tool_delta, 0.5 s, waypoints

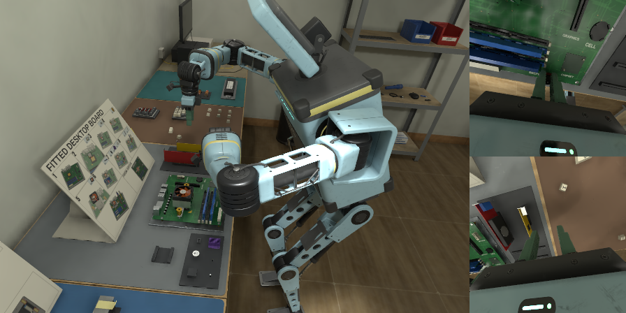R -145 633 1162, 0 100 0, 7 0 100, 36. L 2 726 844, 6 100 -1, 7 0 100, 10. Base. Camera 764, 4 57 82, 100 -7 0

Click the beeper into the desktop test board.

R500500500 L498500499500507500490 B500500500
